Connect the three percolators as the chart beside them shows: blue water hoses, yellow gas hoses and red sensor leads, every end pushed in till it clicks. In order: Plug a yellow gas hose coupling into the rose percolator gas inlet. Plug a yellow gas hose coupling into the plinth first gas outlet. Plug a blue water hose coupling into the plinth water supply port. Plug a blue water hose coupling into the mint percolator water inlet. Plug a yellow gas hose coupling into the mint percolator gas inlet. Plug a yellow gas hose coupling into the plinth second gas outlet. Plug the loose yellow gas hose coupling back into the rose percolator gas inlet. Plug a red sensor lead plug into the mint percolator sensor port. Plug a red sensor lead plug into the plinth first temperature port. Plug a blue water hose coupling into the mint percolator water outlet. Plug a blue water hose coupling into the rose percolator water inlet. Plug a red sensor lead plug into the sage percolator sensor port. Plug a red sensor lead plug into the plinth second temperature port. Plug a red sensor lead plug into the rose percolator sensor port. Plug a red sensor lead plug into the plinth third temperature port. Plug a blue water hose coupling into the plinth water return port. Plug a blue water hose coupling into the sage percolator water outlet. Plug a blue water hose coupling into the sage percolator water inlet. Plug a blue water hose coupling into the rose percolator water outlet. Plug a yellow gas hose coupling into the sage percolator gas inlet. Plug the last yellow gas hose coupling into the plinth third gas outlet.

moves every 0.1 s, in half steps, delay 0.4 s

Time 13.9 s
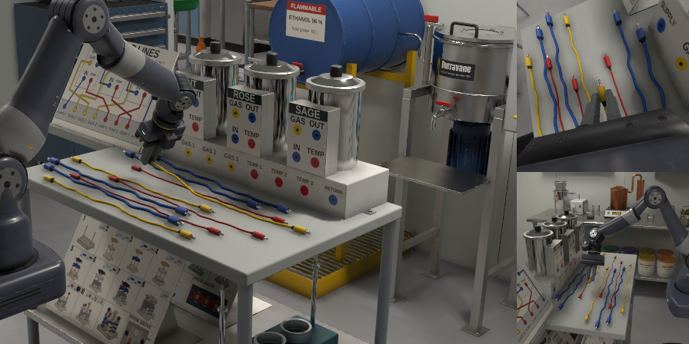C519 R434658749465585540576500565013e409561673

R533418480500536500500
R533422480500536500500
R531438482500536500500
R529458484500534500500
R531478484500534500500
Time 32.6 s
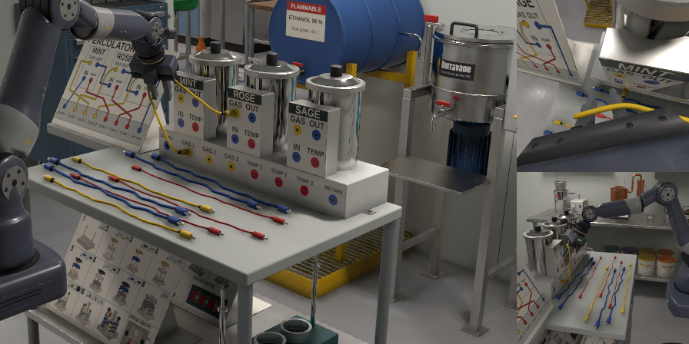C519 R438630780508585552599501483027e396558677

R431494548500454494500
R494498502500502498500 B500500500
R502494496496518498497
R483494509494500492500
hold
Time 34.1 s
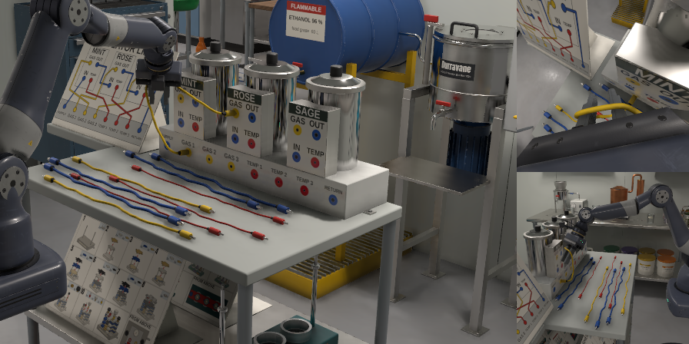C519 R437632781492583556600505506024e400561679

R490496505
R490496503496500496500
R492496500496506496500
R496494494496516496500
R499492488496524494500
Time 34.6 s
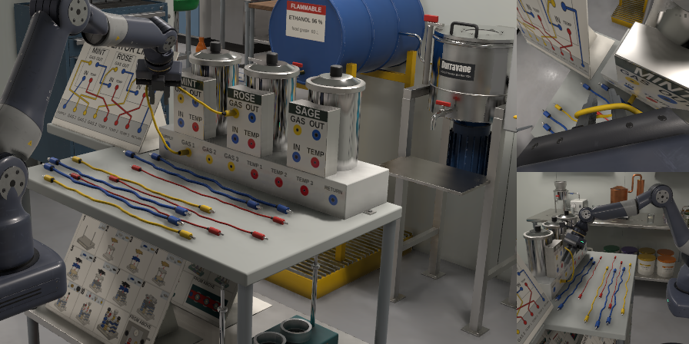C519 R437632781493583555600505506024e401561678

R503490482494530494500
R507490478494536496500
R508490473494538496500
R508490473494538496500
R506482468494536498500
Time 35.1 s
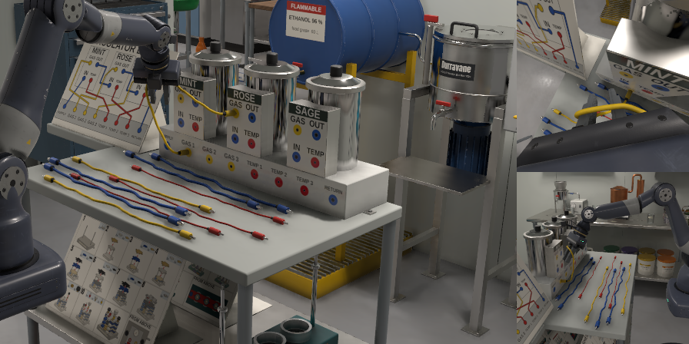C519 R438632778504585553599503488024e397558676

R501476458492534500500
R493466444490532503500
R484456437488530507500
R484458431487528509500
R484464433485526511500
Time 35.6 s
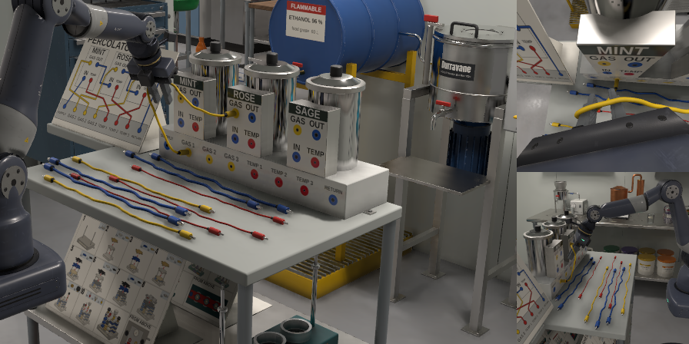C519 R441630771521587544591499458024e394555673

R485470445489520509500
R490478461492514504500
R495490476494508502500
R499496490
hold
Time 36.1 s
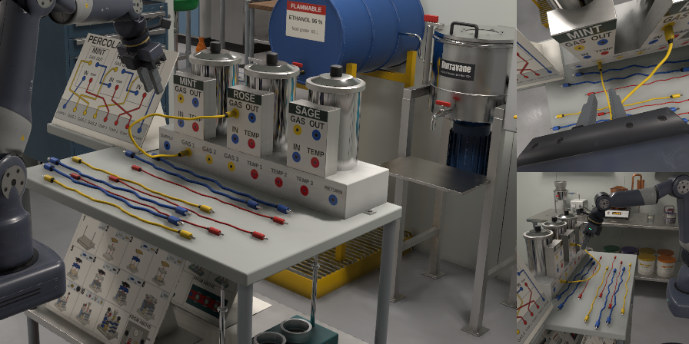C519 R437618753525593528576499435024e387550662

hold
hold
hold
hold
hold
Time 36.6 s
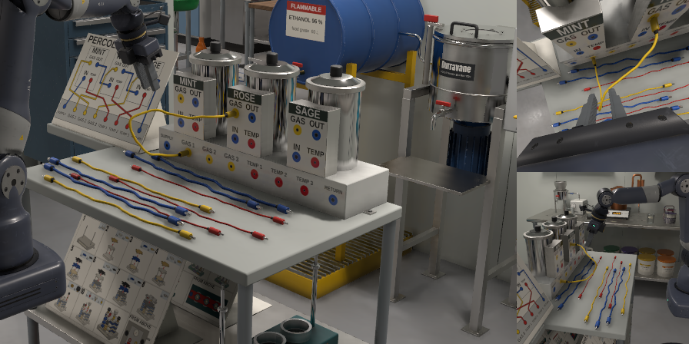C519 R436617751525594524574498433024e387549661

R496502504500496500500
R493506512502488500500
R487514525502480500500
R482520533502474498503
R480524539504468498500
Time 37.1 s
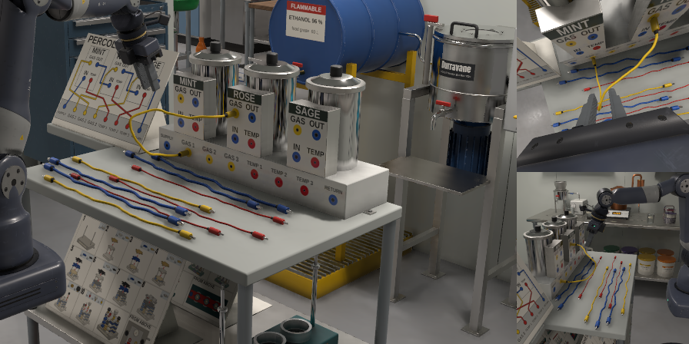C519 R436617751524594524575498434024e387549661

R480528541506464500500
R480532541506464500500
R480534539506464498500
R480532539506464498500
R480534539504464500500
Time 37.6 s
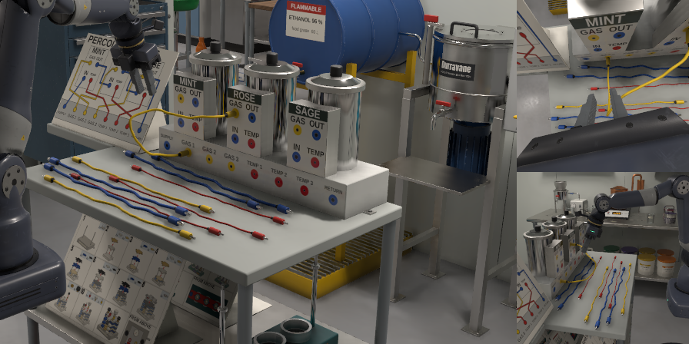C519 R432622759519593532588498452027e388551665

R482532539504466500500
R480534539506464500500
R480534539506464502500
R480534539506466502500
R480532539506464502500
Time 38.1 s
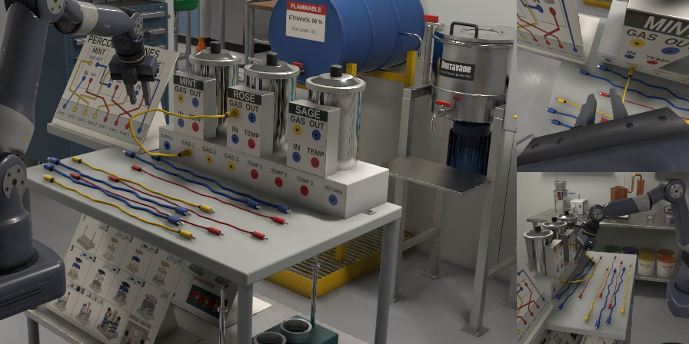C519 R426633772506591541599499487027e391555674

R480532537506464502500
R482536537504464502500
R482536537504466502500
R484538533506466502500
R486542531506464504500
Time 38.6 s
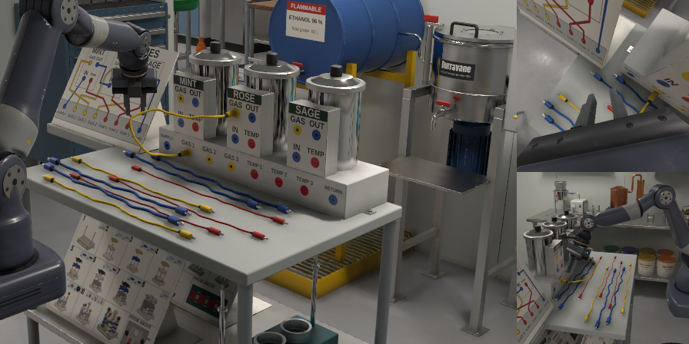C519 R420643784490589545598500522027e395563684

R487546525504464504500
R487548523504466504500
R491548517504470504500
R495546510504476502500
R496538506502484502500
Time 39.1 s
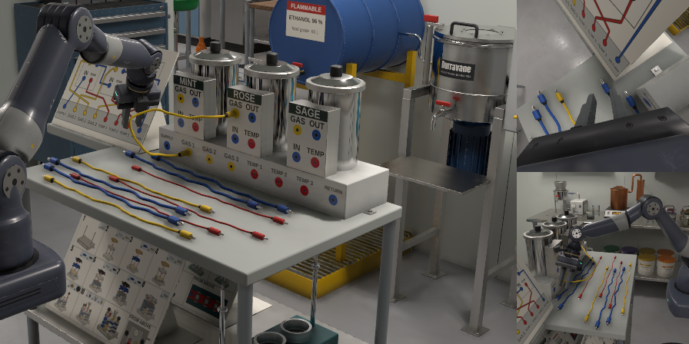C519 R416654793473587542585500553027e401575696

R498528502502492500500
R500512498
R500502496500500500500
hold
hold
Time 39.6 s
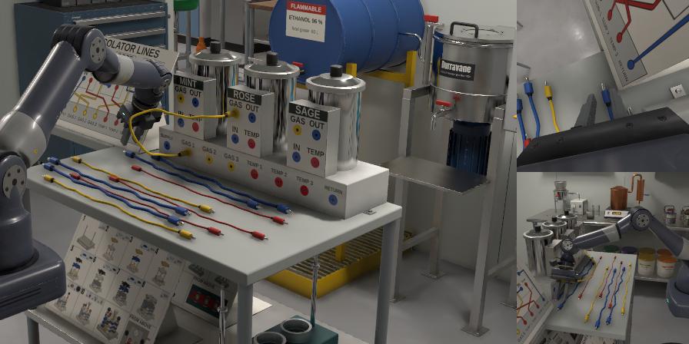C519 R414666797464585538572500569027e404585703

R500504498
R502512496
R502522496
R502526496
R500522496
R500514496
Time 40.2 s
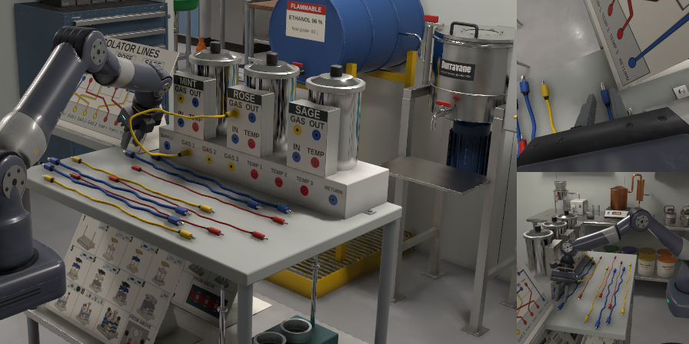C519 R414667797464585538572500569027e405585703

R500508498
R500504498
R500502498
hold
hold
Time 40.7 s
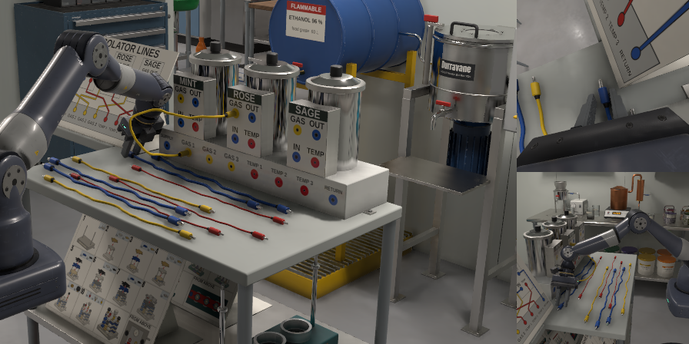C519 R415674797464585538573500569027e405588704

R502498498502500500473
hold
hold
hold
hold
hold
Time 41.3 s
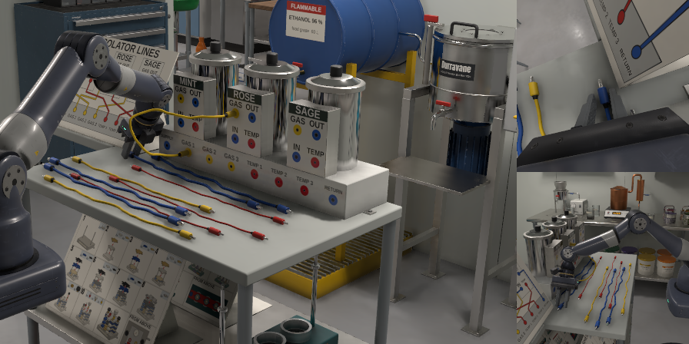C519 R415674797464585538572500569017e405588704

R500494496
R500486494
R499468490
R499448486
R499428482
R497412480
R495404476498500502500
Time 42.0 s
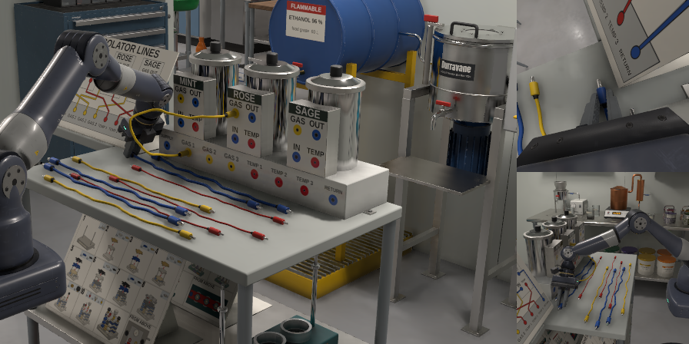C519 R415672796464585538573500569015e405586703

R494402470498502502500
R498418464500506500500
R504436460500514500500
R510462463500522500500
R518484469500530500500
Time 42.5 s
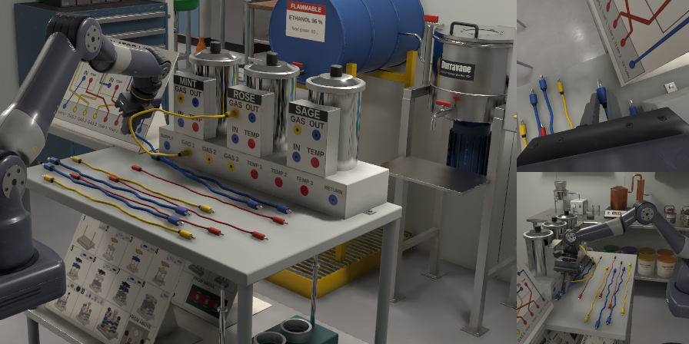C519 R414651791464585538573500568015e402574694

R522502473500534500500
R525514474500536500500
R519518479500536498500
R513516485500536498500
R507510490500536500500
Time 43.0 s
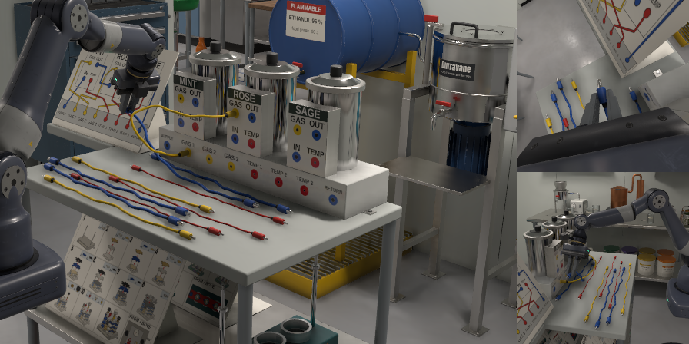C519 R416639782472585545585500553015e398563683

R506506492500536500500
R504504494500536500500
R502504494500536500500
R504504494500536498500
R504504494500536498500
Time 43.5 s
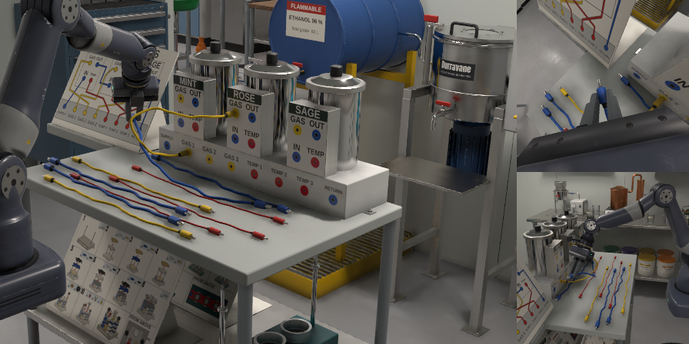C519 R421644778489585552598501520015e395559678

R502502494500536500500
R502502492500538500500
R504502494500538500500
R504504494500536500500
R504506494500536500500
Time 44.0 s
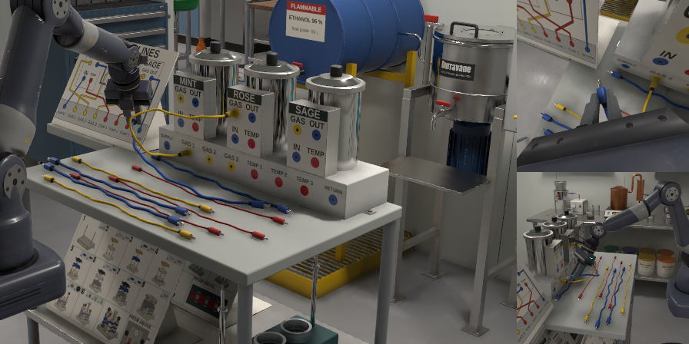C519 R422646777507585552599500487015e390557677

R504504494502538500500
R502506494500536500500
R502514494500534500500
R504530496500528500500
R504552496500520500500
